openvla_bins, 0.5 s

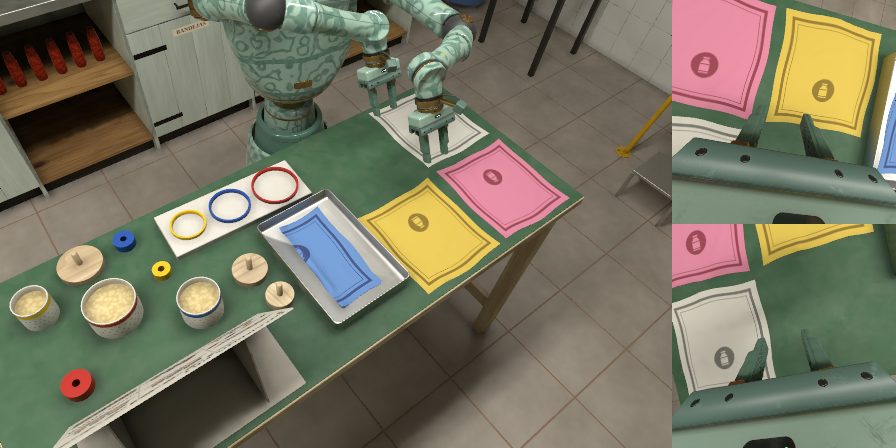R 133 -316 1422, 20 82 53, -81 45 -38, 48. L 252 -179 1325, 20 83 52, -81 44 -39, 48. Base. Camera 1905, 5 -60 -80

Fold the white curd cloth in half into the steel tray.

128 128 128 128 128 128 110 128 128 128 128 128 128 111 77 192 128
